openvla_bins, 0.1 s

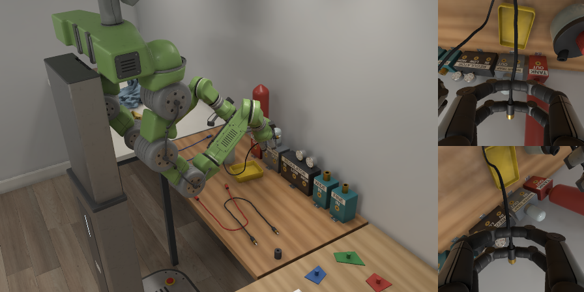R 196 -21 1668, 38 38 85, -10 -89 44, 0, tips 19 -5 127, 18 5 128, -18 12 129, -18 -11 128. L 96 -81 1779, 66 55 51, -41 -30 86, 0, tips 19 7 129, 18 -6 130, -18 -11 129, -18 11 128. Base. Camera 1061, -5 -86 -51

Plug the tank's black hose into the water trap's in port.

127 128 126 129 128 128 0 128 128 128 128 128 128 128 128 128 128 128 128 127 128 126 129 128 128 0 128 128 128 128 128 128 128 128 128 128 128 128 135 134 126
